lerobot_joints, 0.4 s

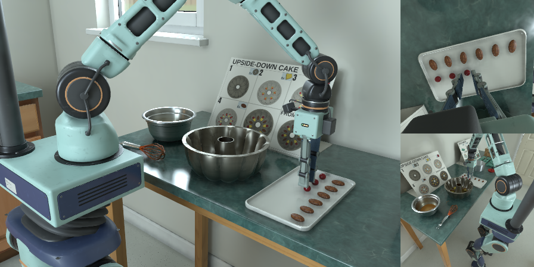R joints 30 41 -12 94 11 46 42, 448 -333 45, 0 0 -100, -100 -3 0, 26. Torso joints 379. Base. Camera -386 -697 473, 71 62 -34, 66 -75 0
{"j1.pos": 30.1, "j2.pos": 41.2, "j3.pos": -11.8, "j4.pos": 93.8, "j5.pos": 10.7, "j6.pos": 46.0, "j7.pos": 41.6, "grip.pos": 19, "t1.pos": 379.4, "forward.pos": 0.0, "left.pos": 0.0, "turn_left.pos": 0.0}

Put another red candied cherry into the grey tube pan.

{"j1.pos": 30.3, "j2.pos": 42.5, "j3.pos": -11.5, "j4.pos": 94.2, "j5.pos": 11.1, "j6.pos": 44.1, "j7.pos": 41.3, "grip.pos": 19, "t1.pos": 379.5, "forward.pos": 0.1, "left.pos": -0.2, "turn_left.pos": 0.0}
